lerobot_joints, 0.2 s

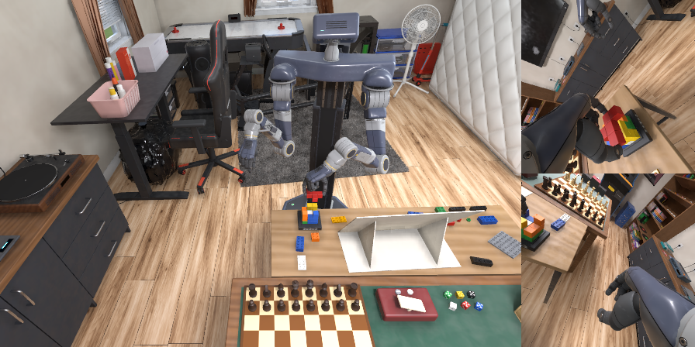R joints -6 12 34 131 11 -108 -23, 380 -283 161, 0 0 -100, 100 0 0, 16, tips 15 25 124, 15 69 125, 7 43 74, -10 40 66, -21 39 60. L joints 19 29 -44 107 37 -88 -40, 453 22 138, 25 7 -97, -26 97 0, 41, tips 15 -8 124, 15 -84 125, 6 -45 62, -10 -43 56, -22 -42 51. Torso joints 560. Base. Camera 1384 126 1021, -72 -27 -64, -30 95 -5
{"right_j1.pos": -6.1, "right_j2.pos": 12.2, "right_j3.pos": 33.6, "right_j4.pos": 131.3, "right_j5.pos": 10.6, "right_j6.pos": -108.3, "right_j7.pos": -22.5, "right_grip.pos": 16, "right_thumb_x.pos": 14.8, "right_thumb_y.pos": 25.0, "right_thumb_z.pos": 124.4, "right_index_x.pos": 14.7, "right_index_y.pos": 68.8, "right_index_z.pos": 125.0, "right_middle_x.pos": 6.6, "right_middle_y.pos": 42.9, "right_middle_z.pos": 74.3, "right_ring_x.pos": -9.8, "right_ring_y.pos": 40.3, "right_ring_z.pos": 65.9, "right_little_x.pos": -21.5, "right_little_y.pos": 38.9, "right_little_z.pos": 59.8, "left_j1.pos": 19.1, "left_j2.pos": 29.3, "left_j3.pos": -44.3, "left_j4.pos": 106.6, "left_j5.pos": 37.2, "left_j6.pos": -88.0, "left_j7.pos": -39.7, "left_grip.pos": 43, "left_thumb_x.pos": 15.2, "left_thumb_y.pos": -8.2, "left_thumb_z.pos": 124.1, "left_index_x.pos": 15.2, "left_index_y.pos": -83.7, "left_index_z.pos": 125.3, "left_middle_x.pos": 6.5, "left_middle_y.pos": -45.1, "left_middle_z.pos": 62.5, "left_ring_x.pos": -10.1, "left_ring_y.pos": -43.3, "left_ring_z.pos": 55.8, "left_little_x.pos": -22.0, "left_little_y.pos": -41.9, "left_little_z.pos": 51.1, "t1.pos": 560.4, "forward.pos": 0.0, "left.pos": 0.0, "turn_left.pos": 0.0}

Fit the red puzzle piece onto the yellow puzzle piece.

{"right_j1.pos": -6.1, "right_j2.pos": 12.3, "right_j3.pos": 33.6, "right_j4.pos": 131.4, "right_j5.pos": 10.6, "right_j6.pos": -108.5, "right_j7.pos": -22.5, "right_grip.pos": 17, "right_thumb_x.pos": 14.9, "right_thumb_y.pos": 24.8, "right_thumb_z.pos": 124.4, "right_index_x.pos": 14.5, "right_index_y.pos": 68.5, "right_index_z.pos": 125.0, "right_middle_x.pos": 6.6, "right_middle_y.pos": 43.1, "right_middle_z.pos": 74.6, "right_ring_x.pos": -9.8, "right_ring_y.pos": 40.3, "right_ring_z.pos": 66.0, "right_little_x.pos": -21.4, "right_little_y.pos": 38.9, "right_little_z.pos": 59.7, "left_j1.pos": 16.1, "left_j2.pos": 33.6, "left_j3.pos": -42.9, "left_j4.pos": 98.7, "left_j5.pos": 39.0, "left_j6.pos": -83.5, "left_j7.pos": -40.7, "left_grip.pos": 27, "left_thumb_x.pos": 16.0, "left_thumb_y.pos": -20.5, "left_thumb_z.pos": 124.1, "left_index_x.pos": 16.1, "left_index_y.pos": -71.5, "left_index_z.pos": 125.2, "left_middle_x.pos": 6.5, "left_middle_y.pos": -45.1, "left_middle_z.pos": 62.4, "left_ring_x.pos": -10.2, "left_ring_y.pos": -43.5, "left_ring_z.pos": 55.5, "left_little_x.pos": -21.6, "left_little_y.pos": -41.9, "left_little_z.pos": 51.2, "t1.pos": 560.3, "forward.pos": 0.0, "left.pos": -0.1, "turn_left.pos": 0.0}
